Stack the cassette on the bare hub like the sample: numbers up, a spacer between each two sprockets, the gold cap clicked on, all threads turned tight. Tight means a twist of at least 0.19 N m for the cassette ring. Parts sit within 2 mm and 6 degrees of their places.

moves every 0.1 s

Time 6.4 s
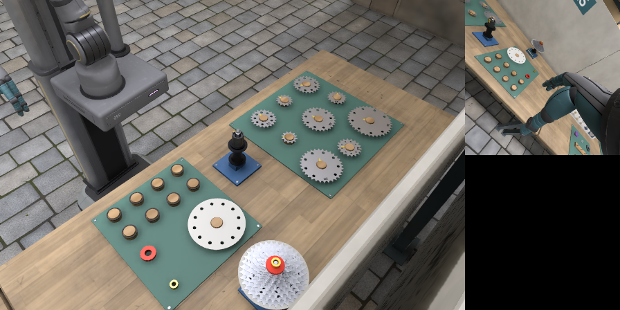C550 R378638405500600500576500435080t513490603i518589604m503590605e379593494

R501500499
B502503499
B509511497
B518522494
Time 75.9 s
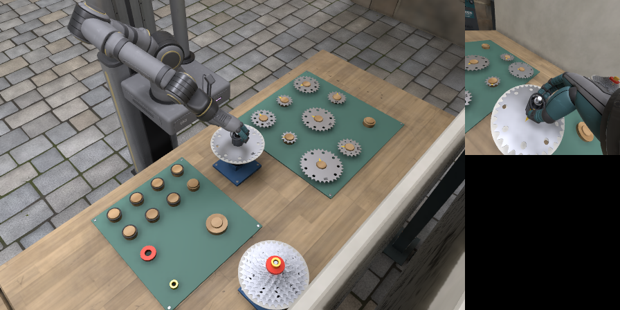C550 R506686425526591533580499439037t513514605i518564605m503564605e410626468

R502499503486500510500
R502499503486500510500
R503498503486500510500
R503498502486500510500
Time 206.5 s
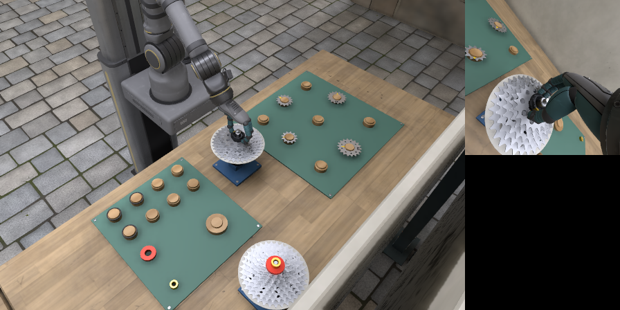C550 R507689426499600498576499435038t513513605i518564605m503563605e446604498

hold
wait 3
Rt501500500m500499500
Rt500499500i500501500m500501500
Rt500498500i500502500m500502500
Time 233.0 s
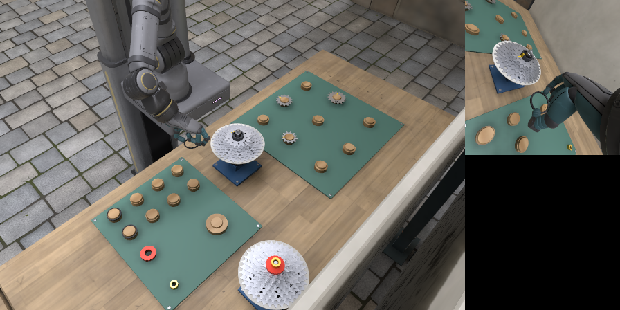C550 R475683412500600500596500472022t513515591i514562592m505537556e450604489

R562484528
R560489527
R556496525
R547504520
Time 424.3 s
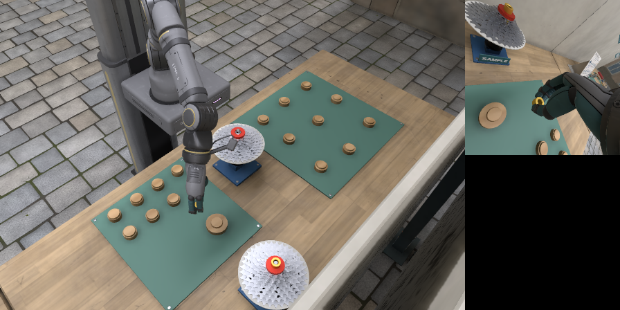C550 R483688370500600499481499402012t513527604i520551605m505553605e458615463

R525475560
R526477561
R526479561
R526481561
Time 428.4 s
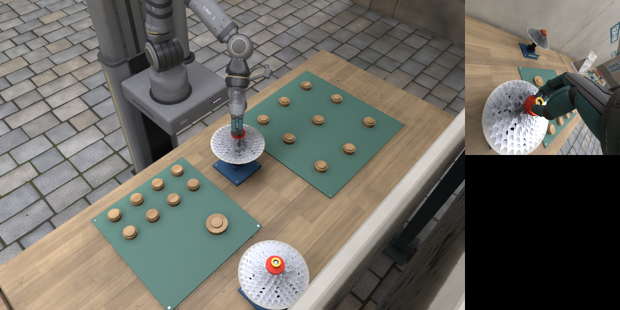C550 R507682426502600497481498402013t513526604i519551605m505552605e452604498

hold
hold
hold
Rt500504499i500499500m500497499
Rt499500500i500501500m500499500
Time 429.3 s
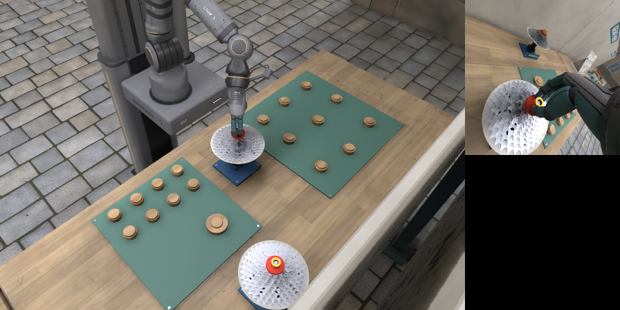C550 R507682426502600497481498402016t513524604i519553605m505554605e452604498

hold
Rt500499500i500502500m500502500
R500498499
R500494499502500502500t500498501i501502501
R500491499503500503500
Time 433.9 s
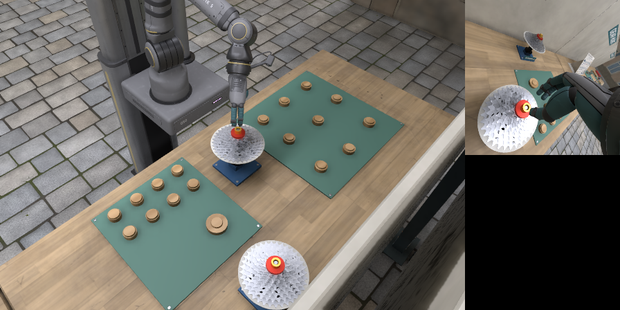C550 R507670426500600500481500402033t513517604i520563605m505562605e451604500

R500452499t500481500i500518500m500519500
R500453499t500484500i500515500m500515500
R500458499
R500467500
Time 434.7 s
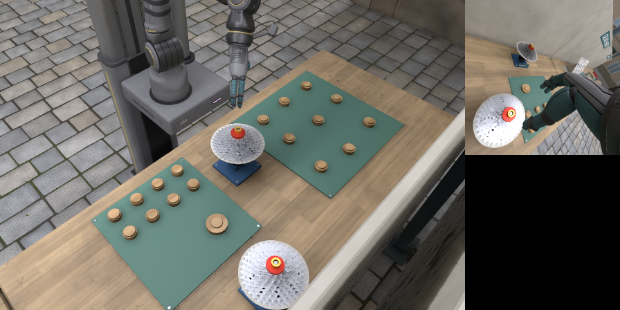C550 R507650426500600500481500402069t513498604i520580605m505580606e449604503

R500500499
hold
hold
hold
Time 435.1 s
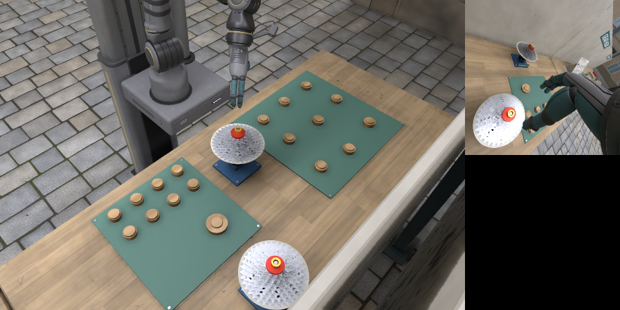C550 R507650426500600500481500402069t513498604i520580605m505580606e449604503

hold
hold
hold
hold
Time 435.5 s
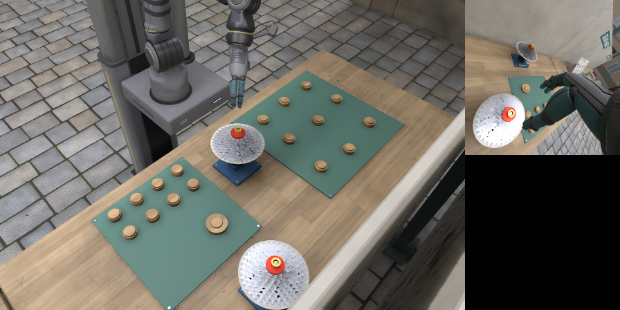C550 R507650426500600500481500402069t513498604i520580605m505580606e449604503

done
